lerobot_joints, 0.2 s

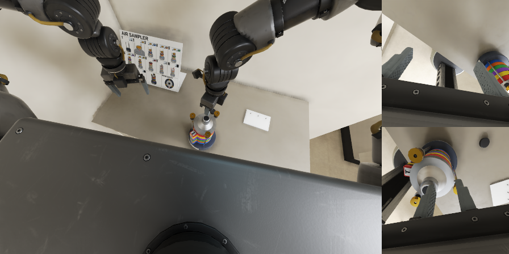R joints 114 -3 -119 115 -53 10 -45, 401 -10 289, 0 1 -100, 94 -34 -1, 36. L joints 116 49 -119 133 -72 6 7, 400 320 317, 0 0 -100, 29 -96 0, 110. Torso joints 880. Base. Camera 108 12 751, 39 8 -92, 20 -98 0
{"right_j1.pos": 114.0, "right_j2.pos": -3.5, "right_j3.pos": -118.7, "right_j4.pos": 114.7, "right_j5.pos": -52.8, "right_j6.pos": 10.1, "right_j7.pos": -44.7, "right_grip.pos": 33, "left_j1.pos": 116.2, "left_j2.pos": 49.5, "left_j3.pos": -119.3, "left_j4.pos": 133.0, "left_j5.pos": -72.2, "left_j6.pos": 6.3, "left_j7.pos": 7.3, "left_grip.pos": 100, "t1.pos": 879.8, "forward.pos": 0.0, "left.pos": 0.0, "turn_left.pos": 0.0}

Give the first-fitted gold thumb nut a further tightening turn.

{"right_j1.pos": 115.3, "right_j2.pos": -2.1, "right_j3.pos": -121.3, "right_j4.pos": 115.9, "right_j5.pos": -50.4, "right_j6.pos": 10.2, "right_j7.pos": -66.7, "right_grip.pos": 33, "left_j1.pos": 116.2, "left_j2.pos": 49.5, "left_j3.pos": -119.3, "left_j4.pos": 133.0, "left_j5.pos": -72.2, "left_j6.pos": 6.3, "left_j7.pos": 7.3, "left_grip.pos": 100, "t1.pos": 880.0, "forward.pos": 0.1, "left.pos": 0.0, "turn_left.pos": 0.0}
